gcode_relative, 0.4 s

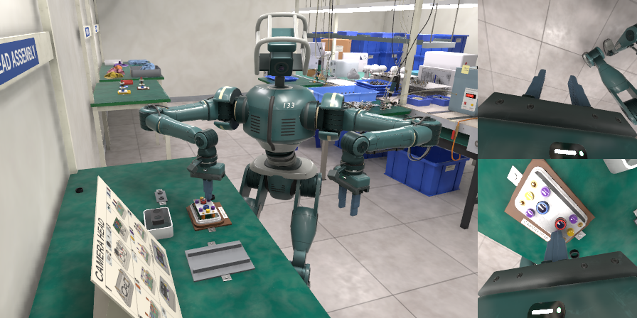R 392 -148 864, 1 0 -100, 6 -100 0, 0. L 377 319 897, 0 1 -100, -73 -69 0, 45. Base. Camera 1410 350 1434, -87 -33 -36, -35 94 0

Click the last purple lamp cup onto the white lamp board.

T1 G91 G1 X0.0 Y0.3 Z13.0
